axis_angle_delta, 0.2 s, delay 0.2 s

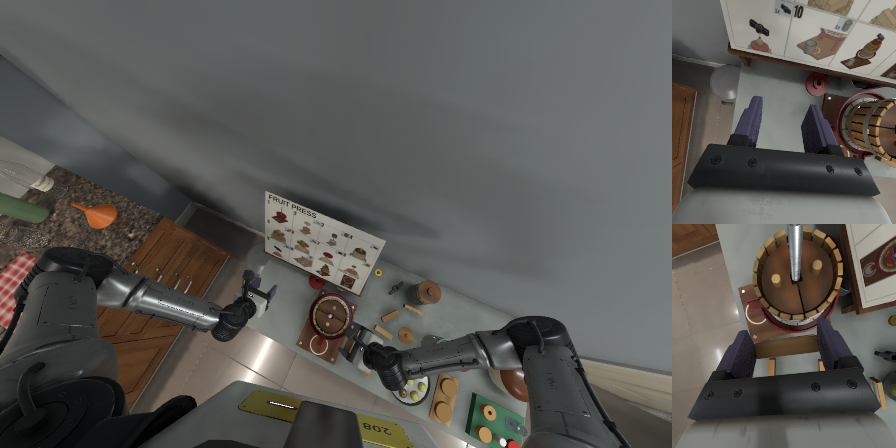R 144 -52 221, 19 58 -79, 95 -32 0, 75. L 242 258 241, 63 -13 -77, -21 -98 0, 50. Base. Head 11 69. Camera 215 11 1023, 36 7 -93, 19 -98 0

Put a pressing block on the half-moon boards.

right position: 4.2 4.9 1.3; rotation: 0.01 0.00 1.00 4.9; gripper: 6.5
left position: 0.0 0.1 0.0
base: 0.0 0.0 0.0
